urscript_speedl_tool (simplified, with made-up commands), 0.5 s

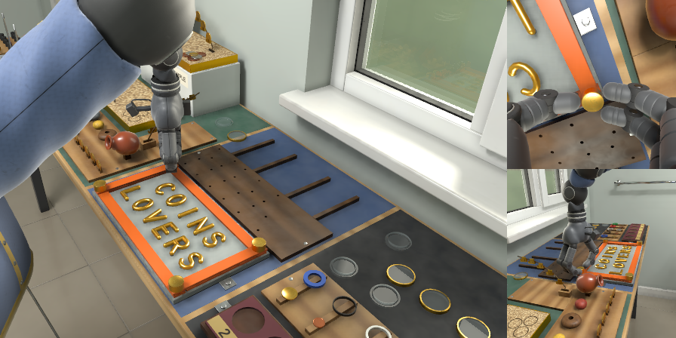R -175 605 944, -1 100 -1, -16 0 99, 24, tips 0 -24 158, 15 22 160, -15 22 160. Base. Camera 623, 1 55 84, 100 -2 0

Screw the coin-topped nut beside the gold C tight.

speedl(in_tool([-0.003, 0.001, -0.001, 0.00, 0.00, -1.72]), a=5)
rq_move(214)
set_thumb([0.000, 0.000, 0.002])
set_index([0.000, 0.000, 0.000])
set_middle([0.000, 0.000, 0.000])
set_base([0.000, 0.000, 0.000])
